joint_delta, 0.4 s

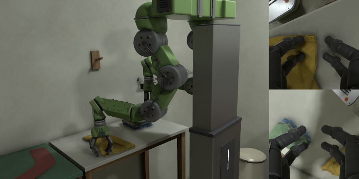R joints -12 -38 75 80 107 162 -4, 388 -132 180, 0 0 -100, -56 83 0, 27, tips 18 -21 146, 18 21 146, -18 21 147, -18 -21 147. L joints 14 -34 52 76 39 -116 -94, 374 270 16, 0 0 -100, 48 88 0, 36, tips 19 26 147, 18 -26 146, -18 -26 146, -18 26 147. Torso joints 780. Base. Camera -606 999 579, 69 -70 -20, -72 -70 -4

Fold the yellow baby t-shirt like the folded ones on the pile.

R500500501499499500500499t500500500i500500500m500500500r500499500 L493494498505494506504477t500486496i500517495m500518495r500482495
